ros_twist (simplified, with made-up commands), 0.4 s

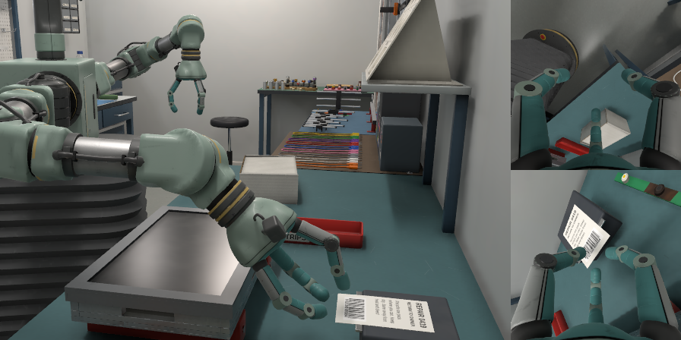R 479 -720 91, 70 -25 -67, -63 23 -74, 34, tips 0 -25 147, 22 12 146, -22 13 146. L 359 367 189, 0 0 -100, 57 82 0, 86, tips 0 51 147, 44 -25 147, -44 -25 146. Base. Camera 290 -1314 404, 16 96 -24, 99 -16 1

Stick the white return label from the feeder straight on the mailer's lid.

right_twist: {linear: {x: 0.063, y: -0.022, z: -0.025}, angular: {x: 0.00, y: 0.00, z: 0.00}}
right_gripper: {position: 0.035}
right_thumb: {thumb_x: 0.000, thumb_y: 0.000, thumb_z: 0.000}
right_index: {index_x: 0.000, index_y: 0.000, index_z: 0.000}
right_middle: {middle_x: 0.000, middle_y: 0.000, middle_z: 0.000}
left_twist: {linear: {x: 0.000, y: 0.000, z: 0.000}, angular: {x: 0.00, y: 0.00, z: 0.00}}
left_gripper: {position: 0.086}
left_thumb: {thumb_x: 0.000, thumb_y: 0.000, thumb_z: 0.000}
left_index: {index_x: 0.000, index_y: 0.000, index_z: 0.000}
left_middle: {middle_x: 0.000, middle_y: 0.000, middle_z: 0.000}
cmd_vel: {linear: {x: 0.000, y: 0.000}, angular: {z: 0.000}}
